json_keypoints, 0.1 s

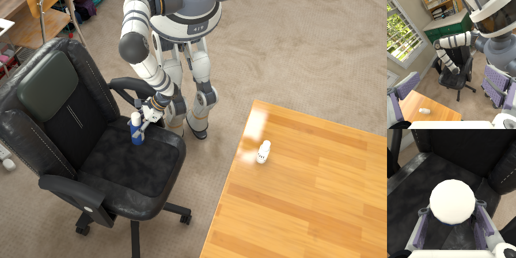R 286 -361 611, -7 -63 -77, -98 18 -5, 50. L 307 118 1187, -15 -87 -46, -87 33 -35, 120. Camera 1081 -514 1687, -52 27 -81, 42 91 4
{"right": {"points": [295.2, -285.2, 703.1, 320.6, -367.5, 612.6, 252.2, -355.2, 608.9]}, "left": {"points": [324.9, 222.5, 1242.2, 245.7, 141.0, 1162.3, 368.1, 94.1, 1211.5]}}

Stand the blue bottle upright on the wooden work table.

{"right": {"points": [295.2, -285.1, 708.7, 316.0, -366.7, 618.0, 256.7, -356.0, 614.9]}}
